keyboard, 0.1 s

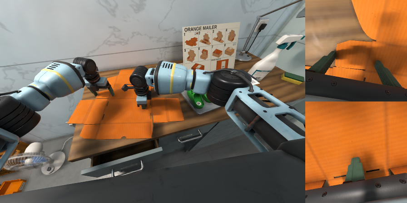R -51 467 352, 1 100 0, -4 0 100, 0. L -308 465 453, 5 100 8, 100 -4 -3, 101. Base. Head -8 50. Camera 482, 0 77 64, 100 0 0

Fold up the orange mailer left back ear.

L> r3 w1 i3 q2 l1 x1
